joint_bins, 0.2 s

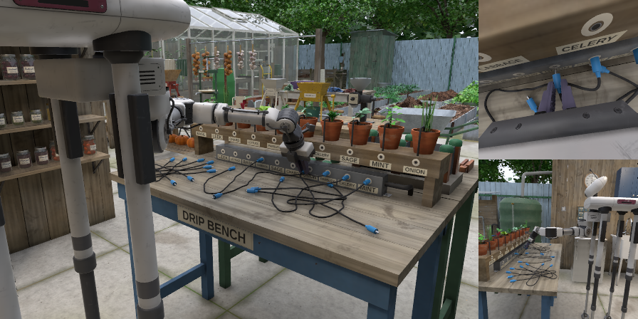R joints -42 90 94 107 -61 -75 -71, 829 -92 53, 51 1 -86, 2 -100 0, 12. Torso joints 610. Base. Camera -272 -782 438, 71 65 -26, 67 -74 -1

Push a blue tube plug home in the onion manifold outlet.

131 127 127 121 127 129 132 1 128 128 128 128
